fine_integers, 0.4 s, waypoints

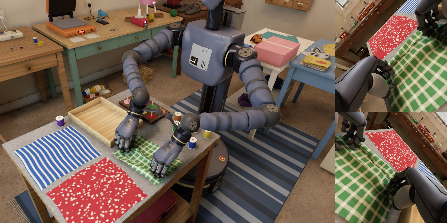R 656 86 793, 2 0 -100, 96 30 2, 17, tips 16 36 121, 21 65 124, 4 70 124, -13 68 122, -27 70 110. L 640 258 793, 3 0 -100, -99 13 -3, 18, tips 16 -36 122, 21 -68 124, 4 -70 124, -13 -68 122, -28 -70 109. Base. Camera 1101 669 1525, -61 -53 -59, -69 72 7
65582,8602,79329,18560,25180,244,1698,1578,3559,12149,2090,6533,12386,398,6982,12429,-1271,6784,12179,-2730,7014,10962,63979,25826,79324,-20585,23512,-308,1810,1594,-3553,12164,2080,-6775,12412,405,-6952,12419,-1257,-6796,12191,-2803,-6959,10933,0,0,0

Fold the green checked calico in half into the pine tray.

65329,8457,78976,18580,25187,198,3218,1504,2295,12392,2091,6994,12478,396,6975,12484,-1273,6967,12182,-2725,7156,10963,63496,25932,79018,-20612,23539,-182,3040,1515,-2520,12412,2074,-6914,12520,404,-6993,12499,-1256,-7006,12189,-2753,-7188,10933,-9,0,-1
